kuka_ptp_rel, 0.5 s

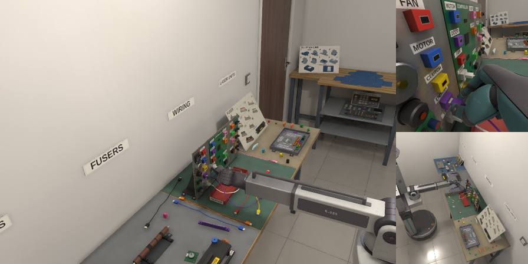R joints 8 89 183 -51 -54 123, 842 -234 973, 71 -14 -69, -14 -99 6, 0, tips 18 36 123, 16 61 122, 7 33 70, -8 28 64, -17 31 56. Torso joints 601. Base. Camera 373 1015 1964, 34 -81 -47, -93 -35 -6

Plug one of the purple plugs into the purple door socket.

PTP_REL {A1 -0.40, A2 -3.82, A3 -19.3, A4 -14.21, A5 7.73, A6 19.78}
